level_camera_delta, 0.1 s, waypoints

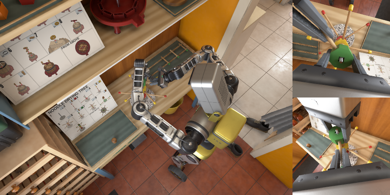R 13 1196 697, -76 65 7, 10 0 100, 9. L -58 1199 704, 0 100 0, -77 0 -64, 60. Base. Camera 1471, -2 90 44, 100 2 0

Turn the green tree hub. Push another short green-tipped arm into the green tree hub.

R497500500500500500517 L500499500500500499490 B500500500
